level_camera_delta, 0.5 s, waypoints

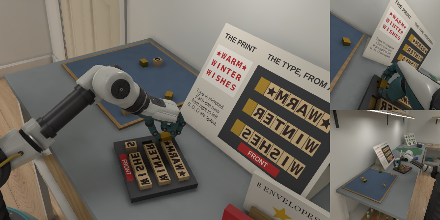R 35 589 678, 14 99 4, 94 -15 30, 22, tips 15 28 124, 24 65 126, 6 66 125, -10 42 56, -22 41 51. Base. Camera 635, 4 60 80, 100 -6 0

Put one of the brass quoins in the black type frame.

R496508502495500499485t501515496i499493498m500494498r500500500l501499501 B500500500
